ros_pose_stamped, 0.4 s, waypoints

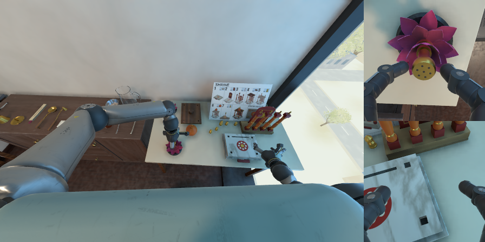R 402 -529 114, 77 -28 -57, -34 -94 1, 83, tips 0 -51 145, 23 102 129, 0 50 147, -23 102 129. L 456 40 109, 0 0 -100, -99 11 0, 38, tips 0 29 145, 23 -101 131, 0 -27 147, -23 -96 135. Base. Camera 125 -5 838, 56 -2 -83, -3 -100 0
right_pose: {position: {x: 0.4025, y: -0.5295, z: 0.1135}, orientation: {x: 0.874, y: -0.149, z: 0.455, w: 0.082}}
right_gripper: {position: 0.0834}
right_thumb: {thumb_x: 0.0000, thumb_y: -0.0513, thumb_z: 0.1448}
right_index: {index_x: 0.0230, index_y: 0.1023, index_z: 0.1290}
right_middle: {middle_x: 0.0000, middle_y: 0.0498, middle_z: 0.1469}
right_ring: {ring_x: -0.0230, ring_y: 0.1023, ring_z: 0.1292}
left_pose: {position: {x: 0.4564, y: 0.0401, z: 0.1095}, orientation: {x: -0.667, y: 0.745, z: -0.001, w: 0.002}}
left_gripper: {position: 0.0375}
left_thumb: {thumb_x: 0.0000, thumb_y: 0.0285, thumb_z: 0.1448}
left_index: {index_x: 0.0230, index_y: -0.1006, index_z: 0.1310}
left_middle: {middle_x: 0.0000, middle_y: -0.0267, middle_z: 0.1468}
left_ring: {ring_x: -0.0230, ring_y: -0.0960, ring_z: 0.1348}
base: {forward: 0.0000, left: 0.0000, turn_left: 0.000}

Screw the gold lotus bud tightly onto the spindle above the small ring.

right_pose: {position: {x: 0.4024, y: -0.5295, z: 0.1136}, orientation: {x: 0.874, y: -0.149, z: 0.455, w: 0.082}}
right_gripper: {position: 0.0840}
right_thumb: {thumb_x: 0.0000, thumb_y: -0.0514, thumb_z: 0.1448}
right_index: {index_x: 0.0230, index_y: 0.1019, index_z: 0.1294}
right_middle: {middle_x: 0.0000, middle_y: 0.0502, middle_z: 0.1469}
right_ring: {ring_x: -0.0230, ring_y: 0.1026, ring_z: 0.1289}
left_pose: {position: {x: 0.4567, y: 0.0402, z: 0.1093}, orientation: {x: -0.671, y: 0.741, z: -0.001, w: 0.002}}
left_gripper: {position: 0.0335}
left_thumb: {thumb_x: 0.0000, thumb_y: 0.0255, thumb_z: 0.1448}
left_index: {index_x: 0.0230, index_y: -0.1029, index_z: 0.1288}
left_middle: {middle_x: 0.0000, middle_y: -0.0227, middle_z: 0.1468}
left_ring: {ring_x: -0.0230, ring_y: -0.1030, ring_z: 0.1288}
base: {forward: 0.0002, left: 0.0001, turn_left: 0.000}
